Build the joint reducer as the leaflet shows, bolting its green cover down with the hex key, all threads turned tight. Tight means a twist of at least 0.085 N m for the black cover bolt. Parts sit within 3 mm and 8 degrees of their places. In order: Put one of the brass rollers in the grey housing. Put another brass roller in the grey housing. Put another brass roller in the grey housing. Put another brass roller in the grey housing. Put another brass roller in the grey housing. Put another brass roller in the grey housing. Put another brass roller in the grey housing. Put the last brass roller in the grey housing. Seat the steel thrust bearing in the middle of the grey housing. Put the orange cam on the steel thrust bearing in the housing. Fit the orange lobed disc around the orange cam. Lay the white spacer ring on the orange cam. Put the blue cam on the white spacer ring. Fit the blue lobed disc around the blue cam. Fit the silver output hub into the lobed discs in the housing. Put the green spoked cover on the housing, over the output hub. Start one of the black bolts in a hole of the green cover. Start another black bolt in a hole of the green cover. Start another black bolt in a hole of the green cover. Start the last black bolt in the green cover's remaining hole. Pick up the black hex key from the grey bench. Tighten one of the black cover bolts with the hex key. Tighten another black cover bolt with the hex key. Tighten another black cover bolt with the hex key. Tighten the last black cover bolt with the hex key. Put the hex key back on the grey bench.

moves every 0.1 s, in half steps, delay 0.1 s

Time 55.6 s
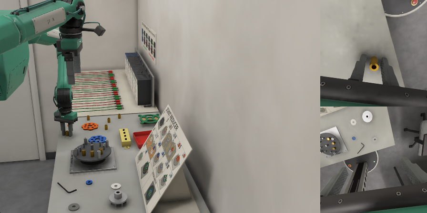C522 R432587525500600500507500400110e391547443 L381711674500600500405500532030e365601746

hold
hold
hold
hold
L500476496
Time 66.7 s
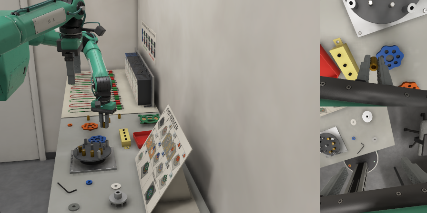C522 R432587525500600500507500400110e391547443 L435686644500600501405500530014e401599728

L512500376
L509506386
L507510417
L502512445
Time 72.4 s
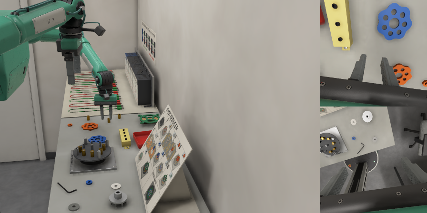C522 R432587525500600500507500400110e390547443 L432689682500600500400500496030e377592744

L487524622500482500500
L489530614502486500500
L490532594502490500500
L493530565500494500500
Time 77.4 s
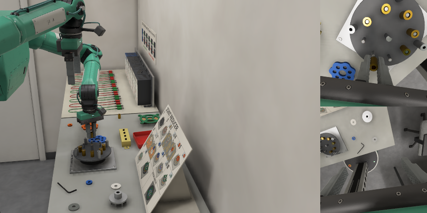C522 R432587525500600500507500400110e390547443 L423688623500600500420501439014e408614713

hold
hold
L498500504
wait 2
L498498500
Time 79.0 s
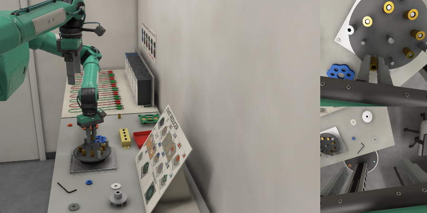C522 R432587525500600500507500400110e390547443 L423692624501600500421501439014e407616713

hold
hold
hold
L498508502
L498516502
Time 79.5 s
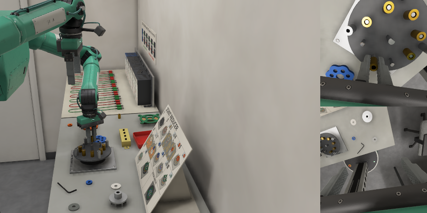C522 R432587525500600500507500400110e390547443 L423693624501600500421501439014e407617712

L498522502
L498520502
L498516502
L498510502
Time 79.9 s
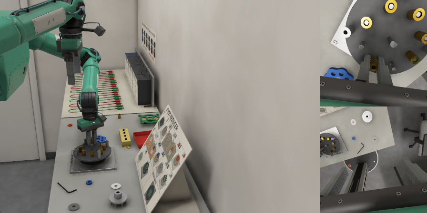C522 R432587525500600500507500400110e390547443 L423698624501600500421501439014e406619712

hold
hold
L498500502500500500510
L498500502500500500509
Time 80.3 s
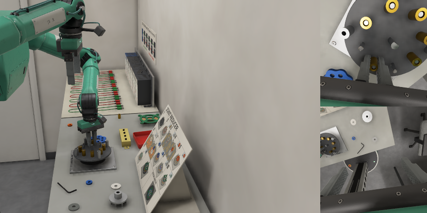C522 R432587525500600500507500400110e390547443 L423699624501600500421501439015e406619712

hold
hold
L496498500
L496478500
L498456502
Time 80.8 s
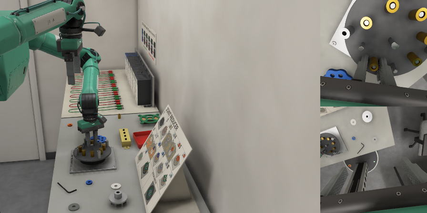C522 R432587525500600500507500400110e390547443 L423698624501600500421501439023e406619712

L500442502
L498442504
L493458525500502500500
L486478552e477468545
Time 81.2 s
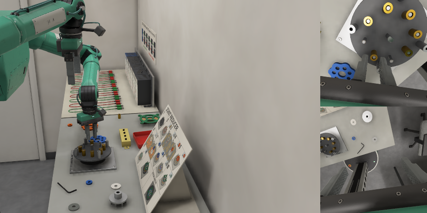C522 R432587525500600500507500400110e390547443 L423687625501600500421501439023e406613715

L477492585500502500500
L472498608500504500507
L467504622500506500500
L468504628500506500500
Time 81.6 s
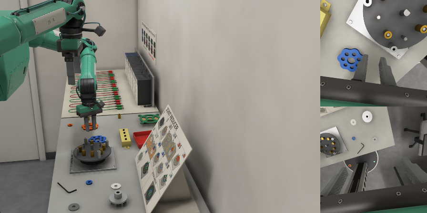C522 R432587525500600500507500400110e390547443 L419686640501600500420501441024e397608727

L468506626500506502500
L468508626500508502500e399442566
L470510624500508500500e401442553
L470510626500508500500
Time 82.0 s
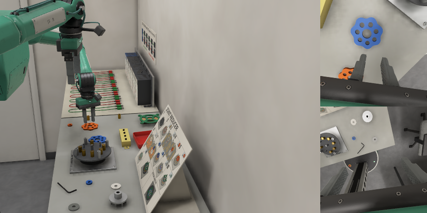C522 R431587525500600500507500400110e390547443 L412687667500600500417500445030e375597744

L468514626500508500500
L468516626500508500500
L468518624502506500500
L469520622502506502500
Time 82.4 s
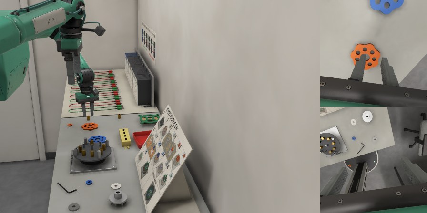C522 R431587525500600500507500400110e391547443 L405691697501600499413500450030e348583753

L470528614500506502500
L475532603500504500500
L480530577
L485526548
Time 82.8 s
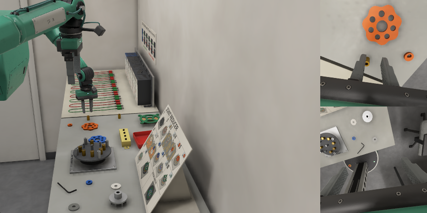C522 R432587525500600500507500400110e391547443 L400696718500600500412500453030e340579754

L492514521500502500500
hold
L500498500
hold
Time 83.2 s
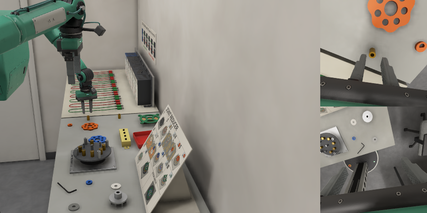C522 R432587525500600500507500400110e391547443 L398700725500600499411500454030e339579754

hold
hold
L500498496
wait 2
L498498498
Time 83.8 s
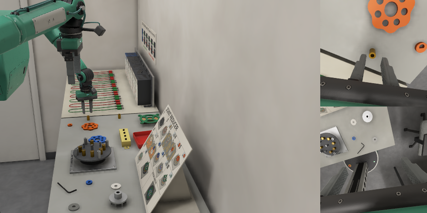C522 R432587525500600500507500400110e391547443 L398700725500600500411500454030e339579754

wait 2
L500522500
L502544502
L502552500
L500544500
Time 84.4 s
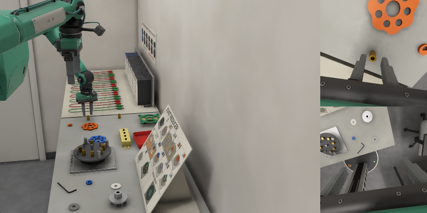C522 R431587525501600500507500400110e391547443 L399705725500600500411500454030e342582754

L498528498
L496510498
L496500500
hold
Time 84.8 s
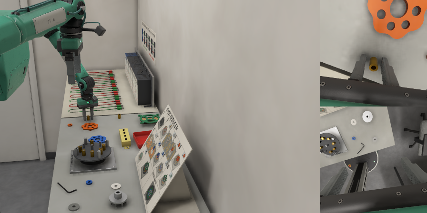C522 R432587526500600500507500400110e391547443 L399711725500600500411500454030e346585753

hold
L498500500500500500470
hold
hold
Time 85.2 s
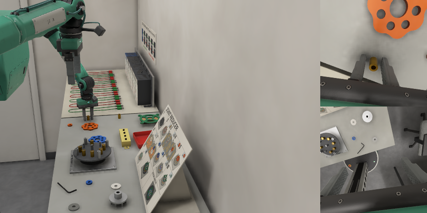C522 R432587525500600500507500400110e391547443 L399711725500600500411500454025e346585753

hold
hold
hold
L497478494
L498454486
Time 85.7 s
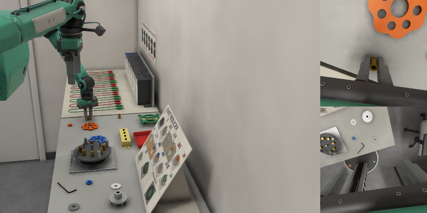C522 R432587526500600500507500400110e391547443 L399710725500600500411500454015e345584753

L506434459
L510426426500502500500
L513434398500504500500
L515448384500504500500e542514495
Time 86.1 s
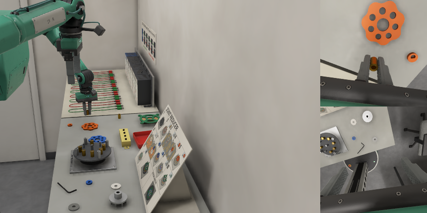C522 R431587526501600500507500400110e391547443 L400697714500600500411500455015e342581754

L517460377500504500500e563524491
L518466375500506500500e577530487
L514474374500506500500e586544478
L516478371500506500500e595550471
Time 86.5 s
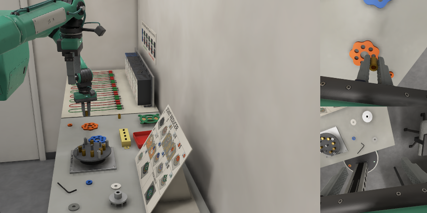C522 R432587525500600500507500400110e391547443 L404689688500600500409500458015e354586752

L516482371500506500500e604554460
L516484373500506498500e609552450
L516488371500506498500
L516492371498506500500
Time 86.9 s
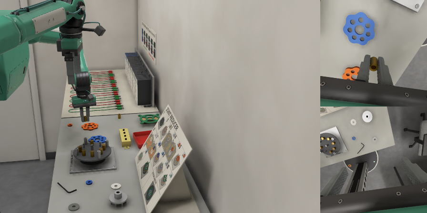C522 R432587525500600500507500400110e391547443 L408686661501600501407501462015e375596744

L516496371498506500500
L516500371500506500500e604554402
L515504380e593546397
L514508390500504498500e576542403
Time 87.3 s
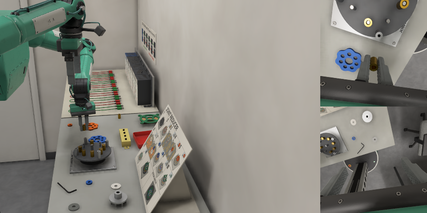C522 R432587525500600500507500400110e391547443 L413686631500600501406501466015e402611721

L509510417e548534424
L504510447e527522451
L501506476
hold
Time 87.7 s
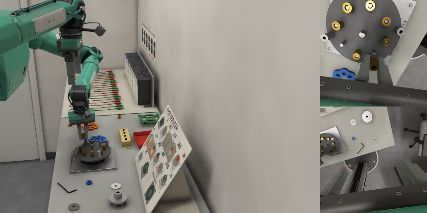C522 R432587525500600500507500400110e391547443 L414688618501600501405501468015e409616710

hold
hold
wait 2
L498500504
hold
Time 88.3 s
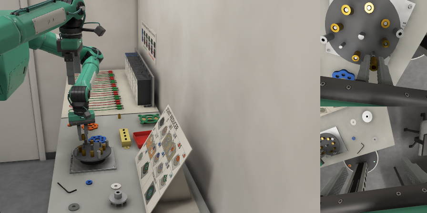C522 R432587525500600500507500400110e390547443 L414688618501600500405501468015e410617709

hold
L496498502
hold
hold
L498504502
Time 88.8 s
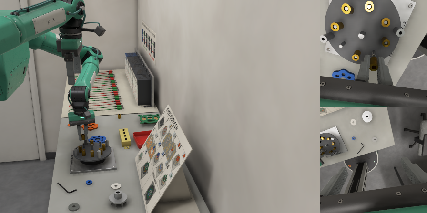C522 R432587525500600500507500400110e390547443 L414688618501600500405501468015e409616709

L498510502
L498514502
L498514500
L498510500
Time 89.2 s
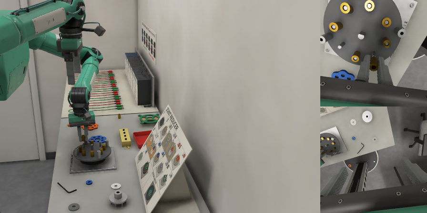C522 R432587525500600500507500400110e390547443 L414690618501600500405501468015e409617709

L498508500
L498508500
L498508502
L498504502
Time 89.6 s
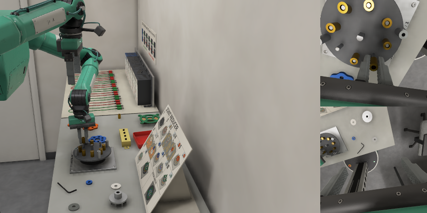C522 R432587525500600500507500400110e390547443 L414693618501600500405501468015e409618709

hold
hold
L496508502
L496518502
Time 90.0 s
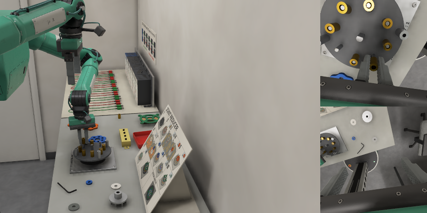C522 R432587525500600500507500400110e390547443 L414694618501600500405501468015e408619709

L496522502
L496520502
L496516502
L496510502
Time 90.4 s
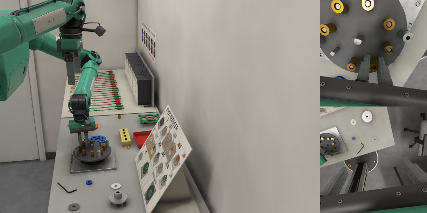C522 R432587525500600500507500400110e390547443 L414698618501600500405501467015e408621708

hold
hold
L496502502500500502510
L496502502500500502508
